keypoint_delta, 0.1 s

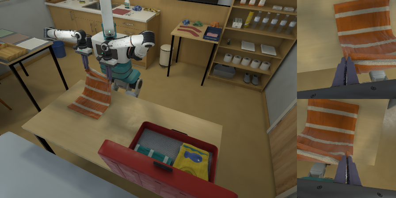R -485 731 1136, -4 100 -9, -92 0 40, 4. L -285 763 1037, -4 100 -9, -92 0 40, 4. Base. Camera 968, 2 69 73, 100 -3 0

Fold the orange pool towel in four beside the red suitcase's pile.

R500508499495500500503500497 L501507500495500500504500496
